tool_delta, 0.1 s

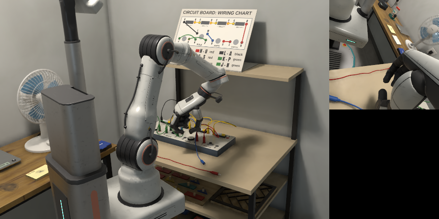R 68 659 1495, -3 100 9, -100 -2 -9, 8, tips 24 46 155, 25 88 157, 9 61 105, -14 57 94, -30 56 85. Camera 1519, -2 34 94, 100 5 0

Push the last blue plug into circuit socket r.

R520479532502524492499t500500500i499500500m500500501r500500500l500500500
